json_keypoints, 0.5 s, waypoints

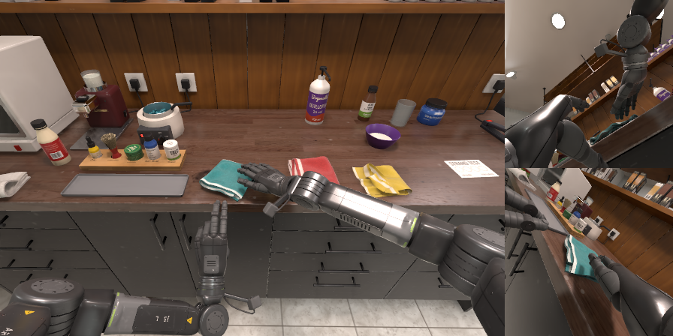R 594 -21 905, 27 22 -94, 74 58 35, 30, tips 56 104 74, 27 143 96, 4 153 102, -17 145 97, -40 123 85. L 486 79 921, 99 -1 -12, -12 0 -99, 96, tips 15 12 123, 24 -106 124, 6 -106 126, -10 -40 66, -21 -39 59. Base. Head 0 39. Camera 84 0 1444, 77 0 -64, 0 -100 0
{"right": {"points": [561.2, -47.0, 1017.5, 575.9, -35.1, 896.4, 612.4, -6.3, 913.8], "thumb": [55.9, 103.6, 74.1], "index": [26.7, 143.4, 96.4], "middle": [4.5, 153.1, 101.9], "ring": [-17.4, 145.1, 97.4], "little": [-40.2, 122.9, 85.1]}, "left": {"points": [366.7, 80.0, 935.1, 479.1, 78.6, 863.5, 492.7, 78.8, 978.7], "thumb": [14.7, 12.4, 122.9], "index": [23.9, -105.9, 124.2], "middle": [5.9, -106.3, 125.7], "ring": [-9.8, -40.1, 66.0], "little": [-21.2, -39.4, 59.4]}, "base": [0.0, 0.0, 0.000], "head": [-0.002, 0.682]}

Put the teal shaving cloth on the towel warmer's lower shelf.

{"right": {"points": [561.9, -45.0, 1010.1, 576.9, -33.0, 889.1, 613.2, -4.9, 906.3], "thumb": [55.9, 103.6, 74.0], "middle": [4.6, 153.4, 101.6], "ring": [-17.3, 144.7, 97.6], "little": [-39.8, 122.6, 85.6]}, "left": {"points": [366.7, 80.1, 935.2, 479.1, 78.8, 863.5, 492.7, 79.0, 978.8], "thumb": [14.6, 12.6, 123.3], "index": [23.8, -106.1, 124.5], "middle": [5.3, -106.3, 125.7], "ring": [-9.9, -40.2, 65.7], "little": [-21.8, -39.5, 59.0]}, "base": [-0.1, -0.1, 0.000], "head": [0.000, 0.680]}
